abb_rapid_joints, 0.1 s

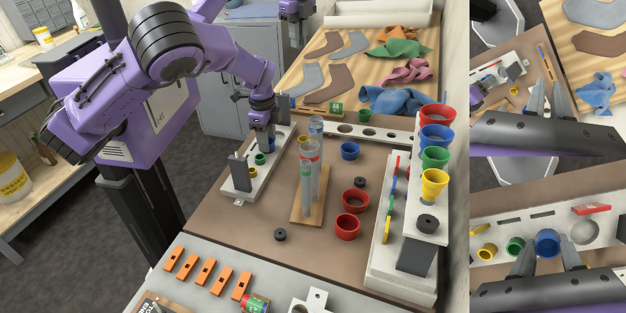R joints 126 -3 58 105 -39 -62 111, 357 71 46, 0 0 -100, 14 99 0, 41. L joints 153 69 48 116 -23 -122 41, 410 317 237, 0 0 -100, 66 75 0, 16. Torso joints 719. Base. Camera 579 -599 583, -35 70 -63, 93 32 -16
T_ROB_R: MoveAbsJ [126.0,-3.1,57.7,105.0,-39.3,-62.3,110.5], vmax, fine, tool0;
T_ROB_R: g_MoveTo 41.0;
T_ROB_L: MoveAbsJ [153.4,69.5,47.6,116.1,-22.8,-122.1,41.2], vmax, fine, tool0;
T_ROB_L: g_MoveTo 15.8;
Set_torso [718.7];
Set_base [0.0,0.0,0.0];

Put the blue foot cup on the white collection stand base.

T_ROB_R: MoveAbsJ [125.2,-3.6,57.2,104.8,-40.4,-61.5,110.8], vmax, fine, tool0;
T_ROB_R: g_MoveTo 35.1;
Set_base [0.1,0.0,0.0];
